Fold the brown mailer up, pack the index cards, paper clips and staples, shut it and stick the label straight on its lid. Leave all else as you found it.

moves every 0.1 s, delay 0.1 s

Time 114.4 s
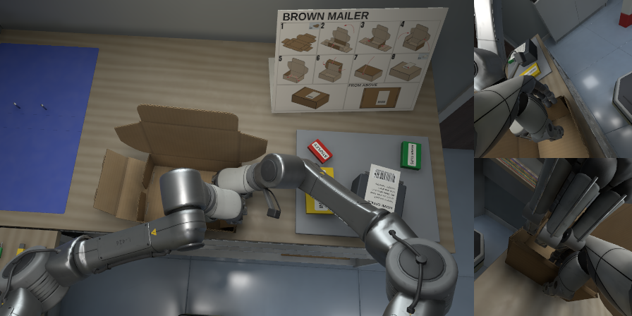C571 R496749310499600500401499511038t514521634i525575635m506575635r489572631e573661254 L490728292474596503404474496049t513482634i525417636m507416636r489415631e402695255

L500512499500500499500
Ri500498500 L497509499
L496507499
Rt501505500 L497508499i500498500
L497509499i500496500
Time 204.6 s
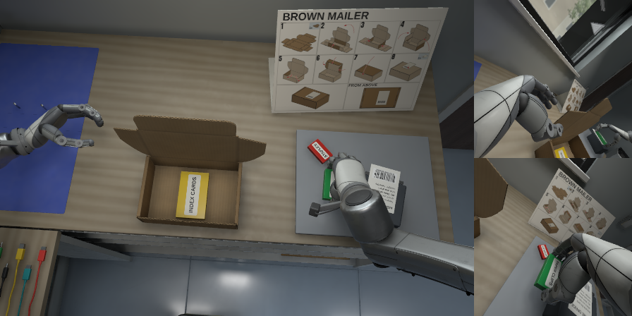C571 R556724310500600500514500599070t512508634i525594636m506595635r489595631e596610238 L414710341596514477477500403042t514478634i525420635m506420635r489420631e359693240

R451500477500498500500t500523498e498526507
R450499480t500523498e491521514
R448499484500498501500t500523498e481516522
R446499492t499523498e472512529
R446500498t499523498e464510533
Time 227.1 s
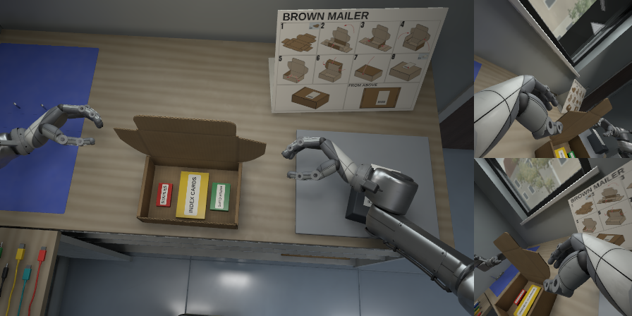C571 R532712322407534490488498599033t515526634i525575635m507576635r489576632e600648233 L414710341596514478477500403034t514474634i525425635m506424635r489423631e359693240

R490495515498509513500 L512499503500496500500
R482497511498508510500 L523499506500493500500
R475498506499506505500 L526500502500495500500
R472498502500505502500 L524499496
R472499500500504500500 L522498493
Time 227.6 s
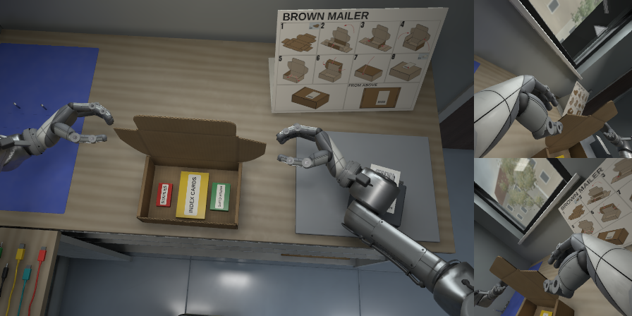C571 R526710330401514503503500600034t514526634i525575635m507576635r489576632e597658233 L422710343598514483483499401034t514474634i525425635m506424635r489423631e361696238

R474499499500503499500 L520499492
R483498499 L513499494
R494499499500501500500
R499499499
hold
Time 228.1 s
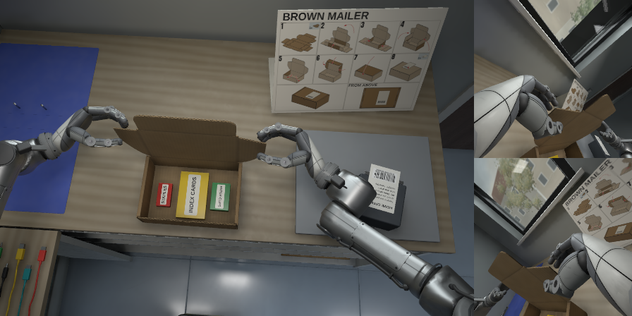C571 R516710331401514507507500600034t514526634i525575635m507576635r489576632e596663232 L430710340598514484484500401034t514474634i525425635m506424635r489423631e362698236

hold
hold
R499499499 L499499499
hold
hold
R499499499
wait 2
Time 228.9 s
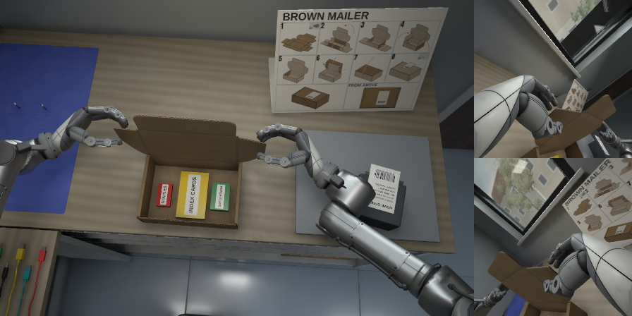C571 R515710331401514507507500600034t514526634i525575635m507576635r489576632e596663232 L430710341598514484484500401034t514474634i525425635m506424635r489423631e362698237

Rt500503500i500497500m500497500r500496500 Lt501496500i500503500m500503500r500503500
Rt501504500i500495500m500495500r500495500 Lt501494500i500504500m500505500r500505500
Rt501504500i500495500m500495500r500494500 Li500504500
Rt501504500i500495500m500495500r500494500 Lt501495500i500504500m500505500r500505500
Ri500495500m500495500r500494500 Lt501496500i500504500m500505500r500504500
Rt500503500i500495500m500495500r500494500 Lt501496500i500505500m500505500r500505500
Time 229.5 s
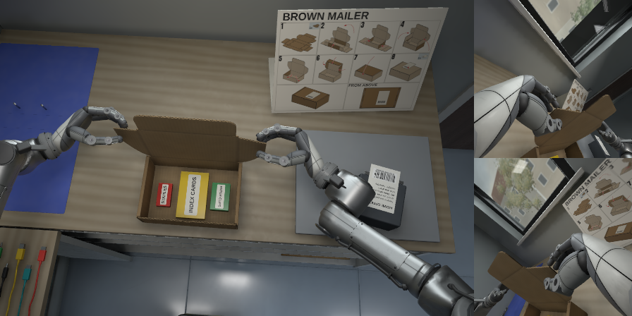C571 R515710331401514507507500600024t515530634i525570635m507570635r489570632e596663232 L430710341598514484484500401023t515468634i525430635m506430635r489429631e362698237

Rt500503500i500495500m500495500r500494500 Lt501496500i500505500m500505500r500505500
Rt500503500i500495500m500495500r500494500 Lt501496500i500505500m500505500r500505500
Rt501503500i500495500m500495500r500494500 Lt501496500i500505500m500505500r500505500
Rt501504501i500494500m500495500r500494500 Lt501496500i500505500m500505500r500505500
Ri500494500m500495500 Lt501496500i500505500m500505500r500505500
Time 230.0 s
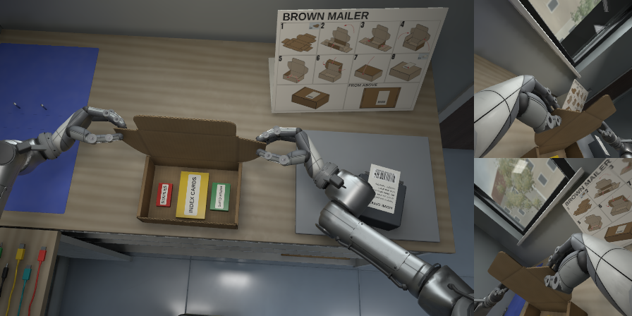C571 R515710331401514507507500600011t516534634i525562636m507562635r489560632e596663232 L430710341598514484484500401008t516462634i525437635m506438635r489437631e362698237

Rt501504500i500495500m500495500 Lt501495500i500505500m500505500r500505500
Rt501506500m500496500 Lt500499500i500504500m500502500r500505500
Rt501506500i500499500 Lt501488495i499506497m500503498r500505500
Rt501508498i499494498m500498499r500498500 L500499499t503472487i497514493m500507495
Rt502523490i496485493m499493496r500495500 Lt506459476i496520488m499511493r500506497
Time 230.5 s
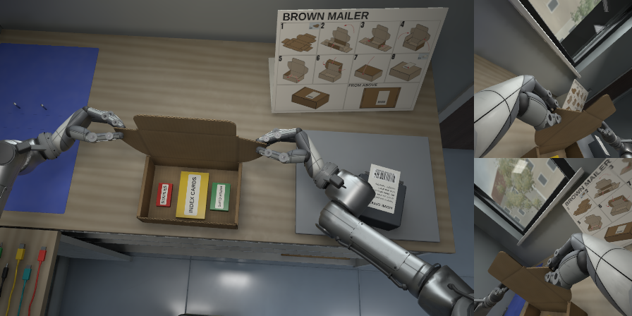C571 R515710331401514507507500600001t517540635i525557636m507556636r489556632e596663232 L430710341598514484484500401000t517459635i525443635m506443635r489444632e362698237

Rt505537480i494476488m499488493 Lt505460477i495521489r500508496
Rt505541476i494474486m499487492r500492496 Lt505461478m500511494
Rt505541477i494473486m499487493r500491496e497508499 Lt505461478i496522489
Rt505540477r500492496e497518492 Lt505461478
Rt505541476e495525489 Lt505461478
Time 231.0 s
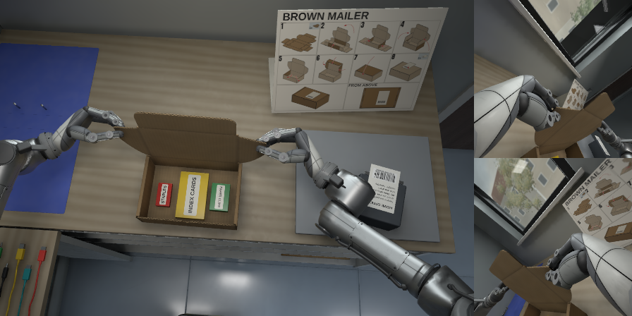C571 R515710331401514507507500600000t517542634i525555636m509554635r489553632e596665231 L430710341598514484484500401000t517456633i526443635m507444634r488445631e362698237

Rt505541476e493526489 Lt505461478
Rt505541476e492525491 Lt505461478
R500499499t505541476e491523492 Lt505461478
Rt505541477i493475487e490522493 Lt505461478
Rt505541477e489521494 Lt505461478
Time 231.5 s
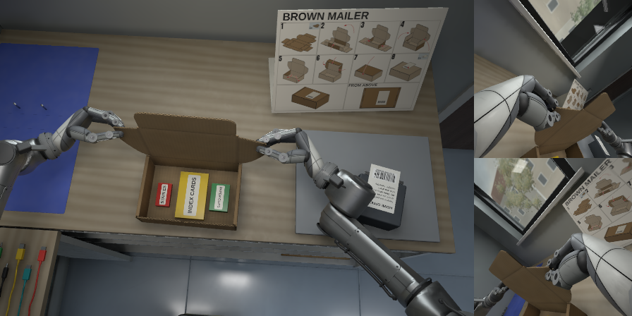C571 R515710331401514507508500600000t517541634i525554636m507554635r488553632e593678224 L430710341598514484484500401000t517457633i525444635m508444634r488445631e362698237

Rt505541477e488520495 Lt505461478
Rt505541476e487519495 Lt505461478
Rt505541477e486519496 Lt505461478
R500499497500505500500t505541477 L500499497500494500500t505461478r501508496
R500499495500512500500t505541477 L501499495500487500500t505461478e489507481
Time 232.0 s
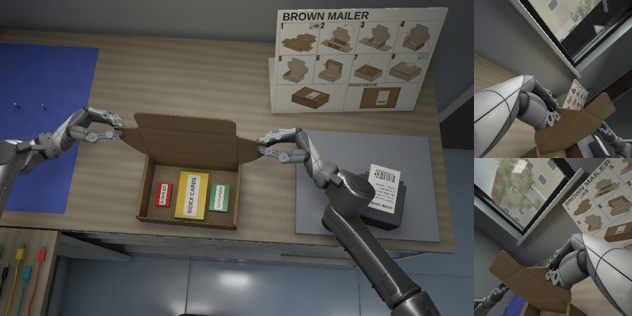C571 R515710331401514508508500600000t517541634i525554636m507554635r488553632e588688220 L430710341598514484484500401000t517457633i525444635m508444634r488445631e362698237

R499498493501513500500t505541477 L501498492500486500500t505461478e486506479
R498498494501511500500t505541477r501492496 L501498492500488500500t505461478r500507496e489504483
R498499496500510501500t505541477 L501499495500489499500t505461478e491502487
R498499497500510501500t505541477 L501500496500489499500t505461478e491500489
R497499496500509500500t505541477 L501499495500489500500t505461478e493502488
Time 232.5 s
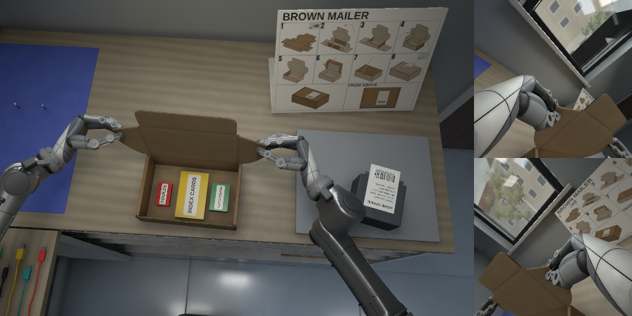C571 R515710330405514527528500596000t517541634i525554636m507554635r489553632e585698210 L430710339599514505506500400000t517456633i525443635m508444634r489445631e355700226

R497498495500509500500t505541477 L502498492500490500500t505461478
R496498494501509500500t504541477 L503498491501490499500t505462478m497511494
R496498494501509500500t504541477 L503498492501489499500t505462478
R496499494500510501500t504541477i493474486 L503499493500489499500t505462478
R496499494500510501500t504541477 L503499493500489499500t505462478m500510495
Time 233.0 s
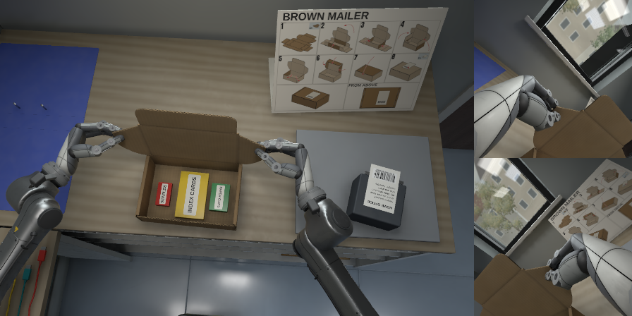C571 R515710329411515543544500590000t517542634i525555636m507554635r489553632e578707202 L430710337596514524524500403000t518456633i525443635m506444634r489445631e360710216

R496499494500509500500t504541477 L503499492500489499500t505462478
R495499494500509500500t504541477 L502499492500489499500t505462478
R493499492501511501500t504541477e467520487 L503499489500487499500t505462478
R492498489501514501500t504541477e456524482 L505499486500483500500t505462478m498511494
R490498486500516501500t504541477e449525480 L507499483500482499500t505462479
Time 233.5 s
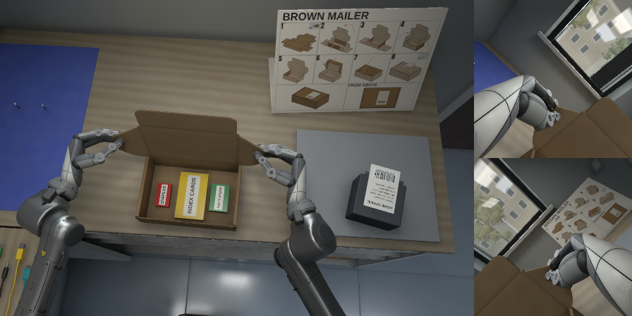C571 R514710326421515559560500580000t517542634i525555636m507554635r489553632e566716194 L430709334589514543543500410000t518456633i525443635m507444634r489444631e385723204

R489498485500515501500t504541477e445522481 L509499482500483499500t505462479e573507475
R487498486500512501500t504541477e451516484 L510500484499487499500t505462479m501510495e555501479
R485498488501507501500t504541477 L512499485499491499500t504462479e538499483
R483499490501503501500t504541478i493475487m498488494 L513499487t504462479i495522488e519499487
R483498491500499501500t504541477 L514499489500500499500t504462479r500506497e502501491
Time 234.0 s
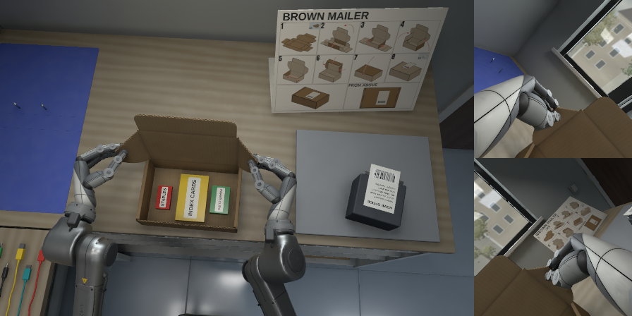C571 R511709320437515576577500564000t517542634i525554636m507554635r489553632e543726184 L433709326575515565565500424000t518456633i525443635m506444634r489445631e416727190

R486498494t504541477m500489494 L511499493t504462478e496501496
R491499497t504542477r500495497 Lt505461477e497501499
Rt504542477 Lt505460477r500503499
Rt504542476 Lt505460477
Rt503538481i493477488m501490495r500495498 L504499499500502499500t504464482i496520490m499509496
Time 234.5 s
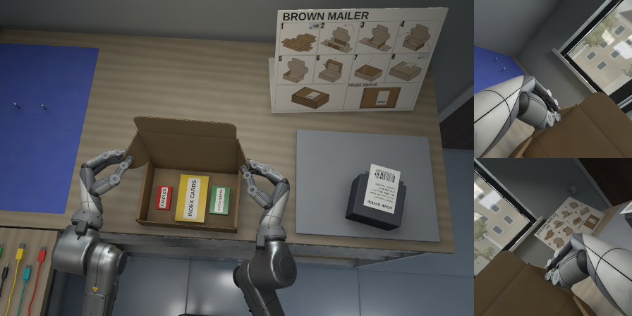C571 R507709317437515576577500564000t517541634i526554636m504553635r489551631e540727182 L436709323574515566566500425000t517457634i524443635m507444634r489446630e417728187

R492498498501496500500t501519493i497489496m501496498r500498499 L505499498500505499500t501483493i498509496m500504498r500501499
R490498496501492500500t500499500i500501500m501500500r501500500 L508498497500509499500t500500499i499500500m501500500r500500499e462502506
R486498495500490500500m500501500r500501500 L511498496500511500500t500500499i500499500m501500500r500499500e454501508
R484498495500489500500r500501500 L512499495500511500500t500499500m499500500
R484498496501488500500t501503499i500500499m500499499r500502500 L513500494500511500500t500497499i500500499m499501499r500498500
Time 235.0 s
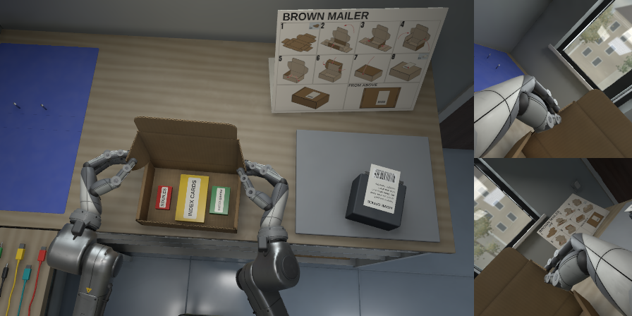C571 R505709316432514572573500569005t516535635i526557636m505556636r490552631e545726182 L438709322580514559560500420005t516462634i524441635m507441635r489446629e405728188

R484498497501488500500t501504498i499500499m500499498r500503500 L514500495500511500500t501497499i500500499m499501499r500497500
R486498498500489500500t501504498i499503499m499503499r500507500 L512499496500511500500t501498498i500498499m500498498r500493501
R489499498500490500500t501503498i499507498m500508499r500509500 L509500497500510500500t500500498i500495499m500494498r500489501
R494499498t499494499i500513497m500511500r500513501 L505500497500507500500t499504498i500490499m500489499r500489501
R497499498500497500500t498490500i499516497m501511500r500516501 Lt499510499i500487499m500488501r500488501
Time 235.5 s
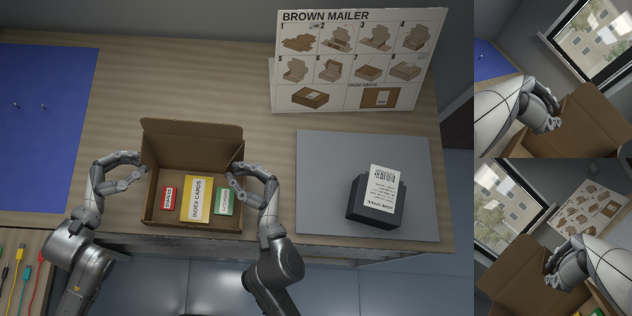C571 R499709315421514559560500580011t516535634i525563636m504562635r489558631e555722186 L444709320588514544545500411015t516466634i525433635m506435634r489438630e390726192

Rt498489501i498517498m501511501r500510500 Lt498511500i500485499m500489501r500487501
Rt498489500i498518499m501511500r500511500 Lt498511501i499485499m500490501r500487500
Rt498490500i500509501m502514500r500512500 Lt499508501i500494501m500491501r500489500
Rt499494500i501501503m502513500 Li500500501m500493500
R499500500t500498500i501496503m502510501 Li500504501
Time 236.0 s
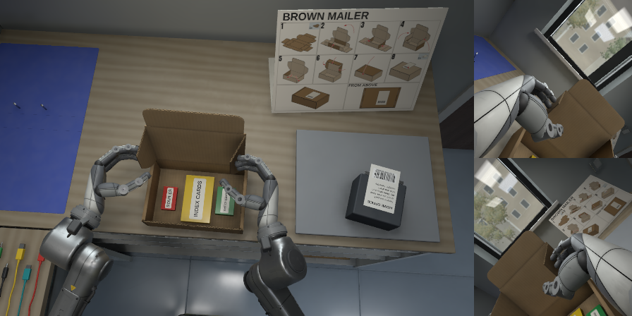C571 R498709314419514557558500582048t513519634i524588633m505579635r489578632e557722187 L445709319590514542542500409050t514480634i524412634m506417635r489418631e387726193

Lm500499500
Rt500501500i500497500m500498500 Li500503500m500502500
Ri500497500m499496500 Lm500503500
Rm499496500 Li501503500
hold
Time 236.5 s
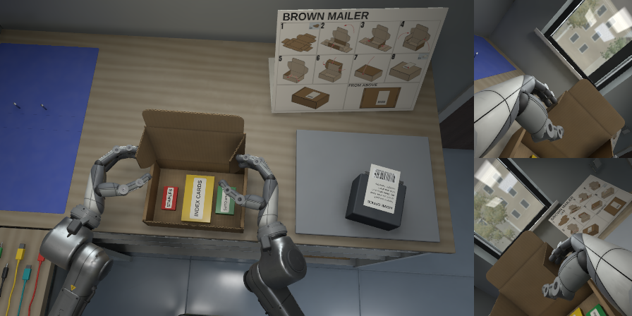C571 R498709314419514557558500582052t513518634i525585636m507586635r489584631e557722187 L445709319590514542542500409051t513482634i524416635m506415635r489416631e387726193

Rm500499500
Ri501498500
R503500498500499499500 L498499498500501500500
R513501496500496499500 L490502494500505501500
R522502494499493499500 L483504491500510501500i500501500
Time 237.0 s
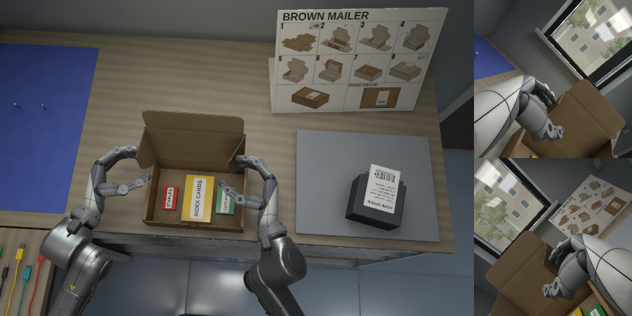C571 R498709314419514557558500582050t513518634i525583636m506584635r489584631e558722187 L444709319590514542542500409050t513482634i525417635m506416635r489416631e386726193

R526503493499491499500 L478503492500514501500
R527503493500490499500 L477501497500516501500i499501500
R527501495500488499500i499501500 L477500502500517501500i499500500
R527500497500485500500 L479499506500517500500
R527499501500483500500 L481499512499516500500i500499500
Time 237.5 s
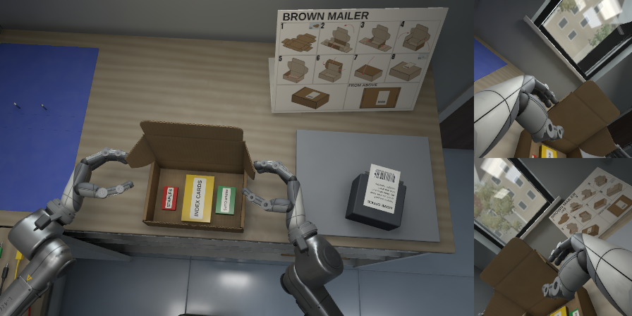C571 R511711311411516542543500590049t513518634i525582636m506584635r489584631e579710187 L435711316597515518519501402050t513482634i525417635m506416635r489416631e350707204

R526500506500482500500i500501500 L481500517499515501500e462404572
R524500513500481500500e527459538 L480499521500515501500e487416569
R521499518500481500500e516463544 L484498521500515501500e506438560
R514498521500483499500 L494497520500513502500
R507498522500486499500 L504498518500509502500
